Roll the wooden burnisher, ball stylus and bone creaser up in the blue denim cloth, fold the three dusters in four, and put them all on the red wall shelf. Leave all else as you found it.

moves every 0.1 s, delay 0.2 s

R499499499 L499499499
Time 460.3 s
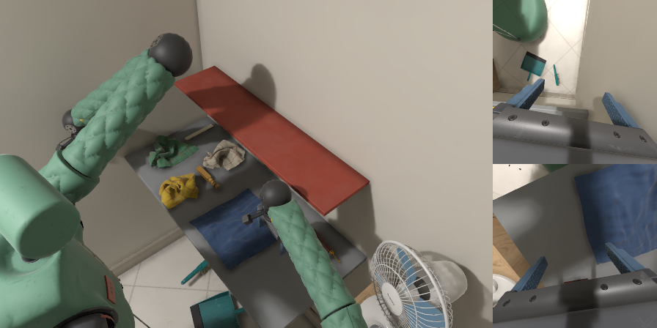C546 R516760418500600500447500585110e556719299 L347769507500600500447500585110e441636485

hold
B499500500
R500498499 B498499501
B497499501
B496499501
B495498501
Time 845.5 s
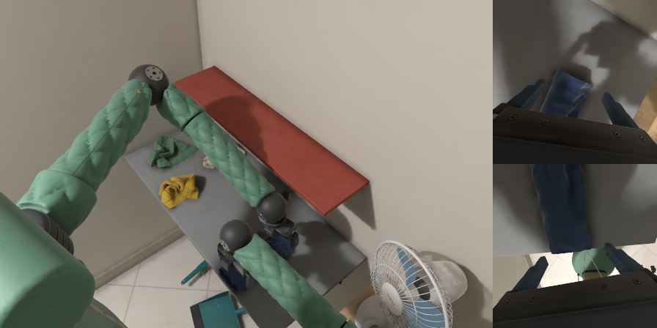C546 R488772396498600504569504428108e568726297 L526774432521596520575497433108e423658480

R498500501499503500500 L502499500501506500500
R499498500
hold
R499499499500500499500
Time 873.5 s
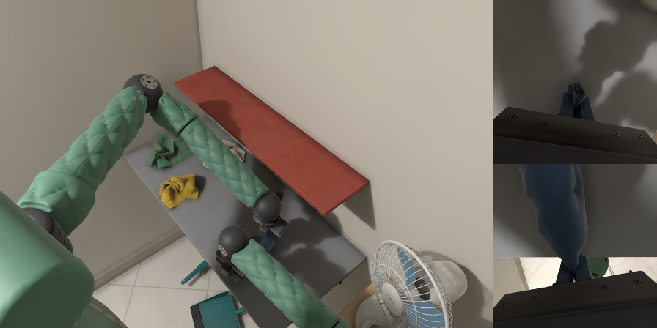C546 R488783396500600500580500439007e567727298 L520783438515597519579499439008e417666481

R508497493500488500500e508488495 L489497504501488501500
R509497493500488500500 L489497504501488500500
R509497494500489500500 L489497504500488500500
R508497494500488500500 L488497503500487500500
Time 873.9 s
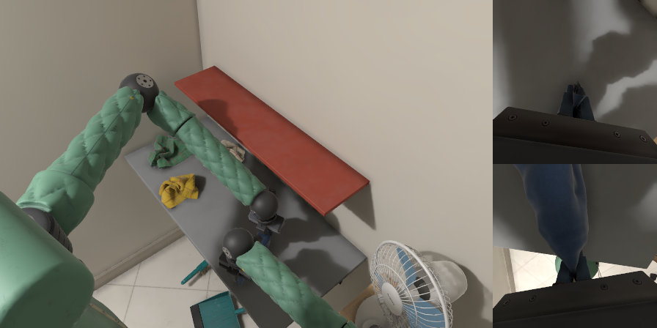C546 R491783393500600500589500454007e570723296 L515782440511597521589500454008e414666482

R508497495500488500500 L488497502500488500500
R509497495500488500500 L488498502500488500500
R509498496500488500500 L488498502500488500500
R509498496500488500500 L488498501500488500500
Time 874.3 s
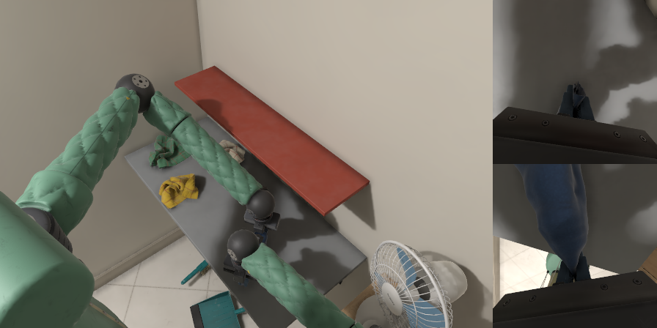C546 R495782391500600500595500470007e573719293 L511782442508597523595499470008e410667483

R509499497500488500500 L488498500500488500500
R509498497500488500500 L487498500500488500500e498503500
R510498498501488500500 L487498500500488500500e499500500
R510498498501488500500 L487497500500488500500e498502500
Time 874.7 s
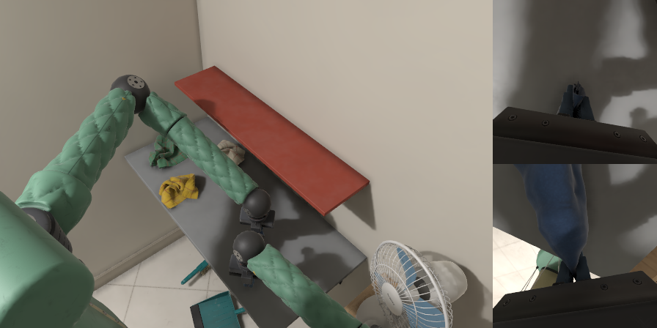C546 R499782390500600500599500487007e575715291 L506782443504597523599499487008e406668483

R509498498500488500500 L487497498500487500500
R509498499500488500500 L487498498500487501500
R509497500500489500500 L488498498500488501500
R509498500500488500500 L488498498500488500500
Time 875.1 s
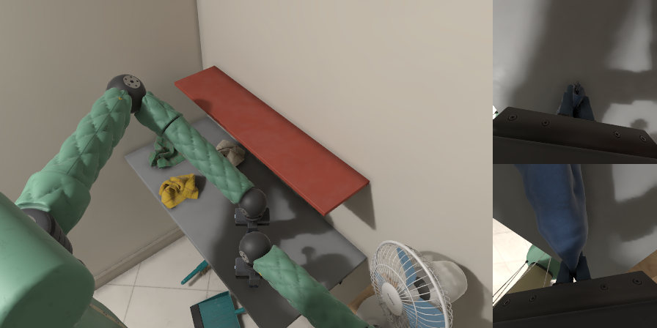C546 R503782390500600500600500505007e577713289 L500781443500597524600499505007e403668484

R509498501500488500500 L487498497500488500500
R509498501501488499500 L488498496500488500500
R509498501501488499500 L488498495500488500500
R509498502500488500500 L488498495500488500500
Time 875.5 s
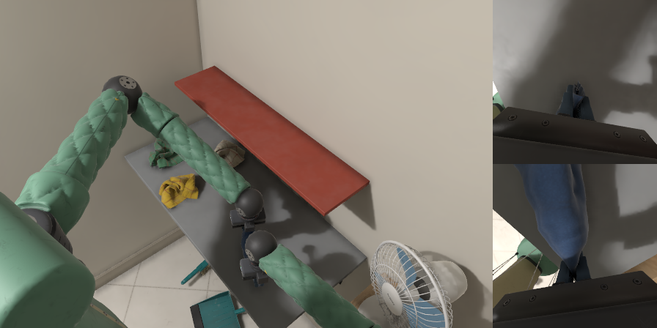C546 R507781391500600500598500522007e579709289 L495781442495597523598499522007e400670484

R509498503500488500500 L488498496500488500500
R509498503500488500500 L488498496500488500500
R508498503500488500500 L489498495500488500500e501503499
R508498504500489500500 L489498493500488500500e502503499
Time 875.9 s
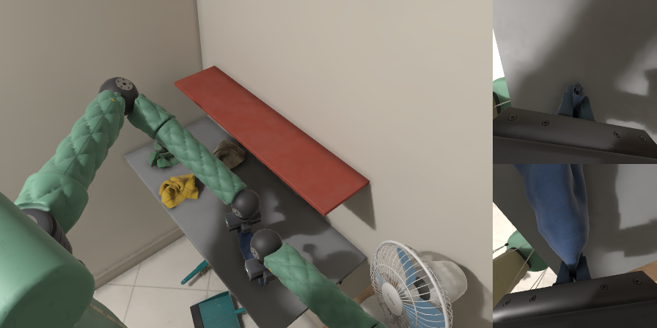C546 R511781392500600500592500539007e580706289 L491781441492597522592499538007e397671484

R508498504501489500500 L489498493500488500500e500501500
R507499504501489500500 L489499493500489501500e500504500
R506497503500491500500 L492497495500491501500
R504498502500493500500 L494499495500493500500
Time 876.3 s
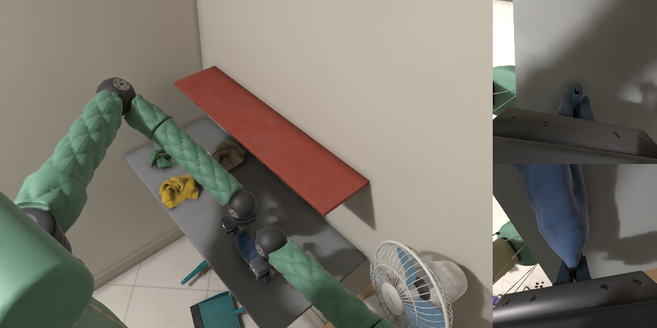C546 R514781394500600500585500553007e580704289 L486781439488597520584499554007e395671484

R502498501500496500500 L497498497
R501499500500498500500 L498498498500498500500
hold
hold
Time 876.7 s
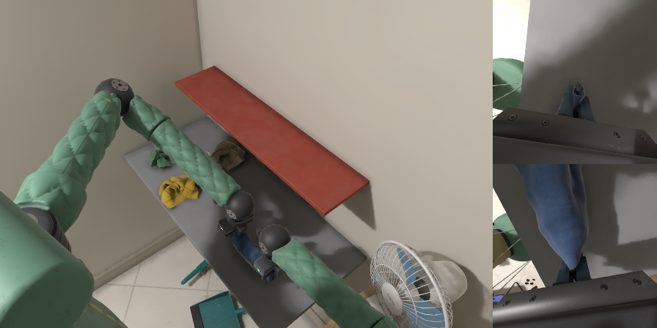C546 R516781396500600500578500562007e581702290 L483781437486597518579500562007e394672485

hold
R500498498500500500497
hold
R499498499
hold
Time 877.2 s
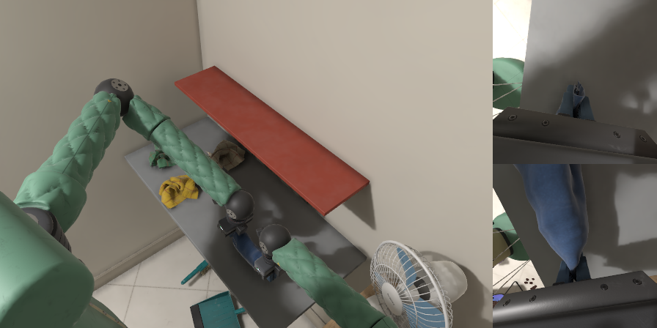C546 R516781396500600500578500563006e580702290 L483781437486597518578500562007e394672485

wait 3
R500497499 L500497498
R500495499 L500495498
R500490499 L500490499
R500485498 L500485499
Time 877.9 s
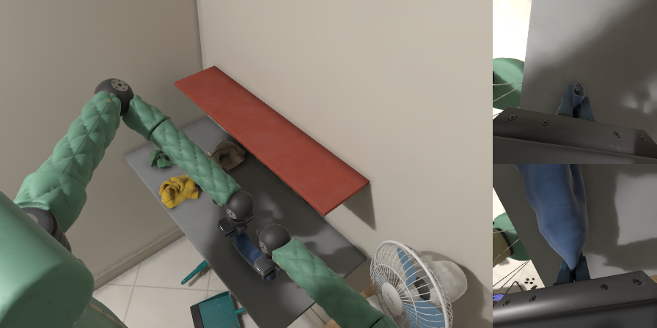C546 R516781396500600500578500563006e580702290 L483781437486597518578500562007e394672485

R500478499 L500478499
R500473499 L500473499
R500470499 L500470499
R501469499 L500469499e498486501
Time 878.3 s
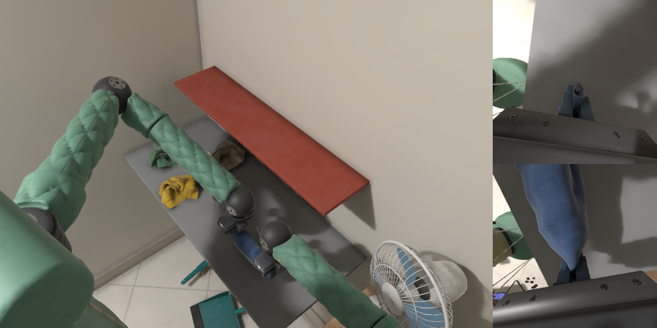C546 R516776396500600500578500563006e581699290 L484775437486597518578500562007e392670485

R501468499e503483503 L500468499
R500468499e503483503 L501468499
R500468499e502485503 L501468499
R501469499e502486502 L500468499
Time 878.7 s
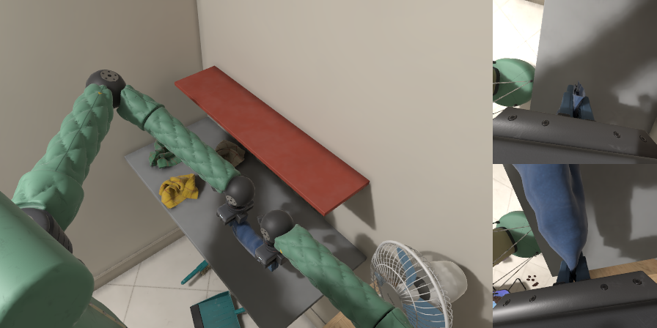C546 R517763396500600500578500563006e583692290 L484763437486597518578500562007e389664485

R501468499 L500468499
R501467500 L500468499
R500469499 L501469500
R501469500 L501469500
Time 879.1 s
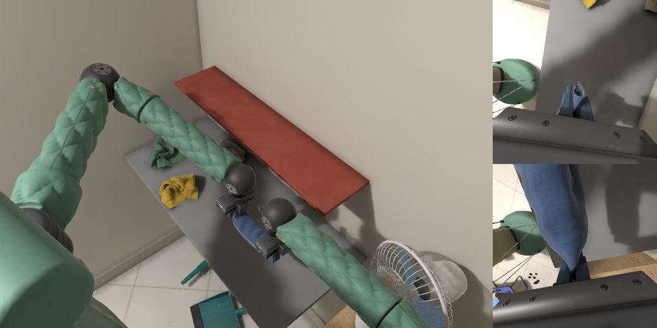C546 R517750396500600500578500563006e584685290 L484750438486597518578500562007e386659485

R502468500 L502467500
R502468500 L502468500e501489499
R502467500 L503468500e502487499
R502468500 L502468500e504488498
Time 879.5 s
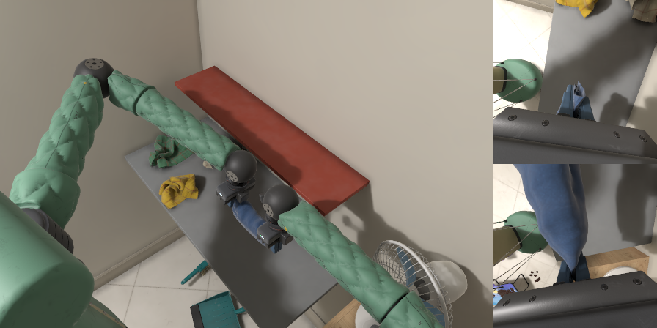C546 R518738397500600500578500563006e585678290 L485738438486597518578500562007e384655484

R503469501 L502468501501499500500e501488499
R503469501 L503469501
R503469501 L503468501
R504468502 L504468502
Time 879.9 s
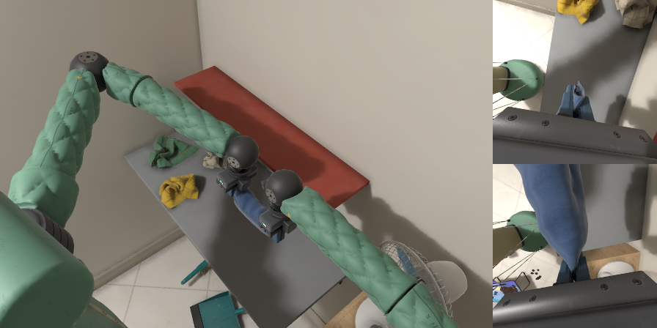C546 R519725397500600500578500563006e585671290 L486725439486597518578499563007e383649484

R506471504 L506471503
R508472505 L509472505
R512475507 L512474508
R514477510 L514477510e513490498
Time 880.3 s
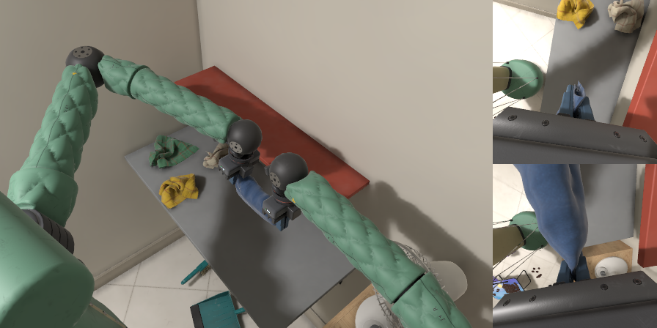C546 R521713399500600500578500563006e585665291 L488713440486597519578499563007e382645483

R517480512 L517480512
R518483513 L518483513
R520488514 L520488514
R521492515 L521492515
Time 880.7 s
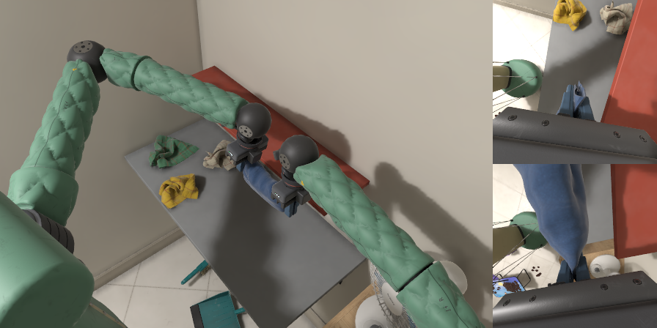C546 R527704404500600500578500563006e585660292 L494704445486597518578499563007e385640483

R523495516 L522495516
R523497517 L523497517e523498498
R523499517 L523498517e523498498
R522500516 L523499517e523500498
